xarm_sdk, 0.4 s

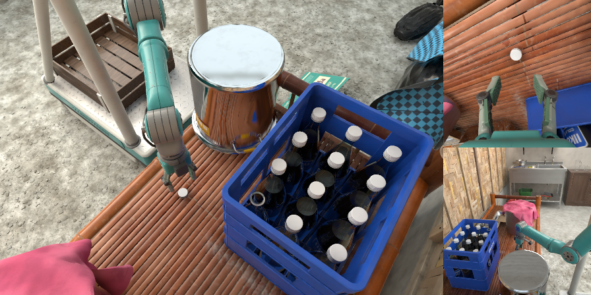R 762 -370 114, 9 -6 -99, 35 94 -2, 58. Camera 1089 -578 867, -34 41 -85, 79 62 -2
arm.set_servo_cartesian([762.2, -369.9, 113.9, -178.7, 5.8, 159.8])
arm.set_gripper_position(517)

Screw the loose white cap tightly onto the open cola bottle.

arm.set_servo_cartesian([754.4, -368.8, 72.3, -180.3, 0.2, 169.2])
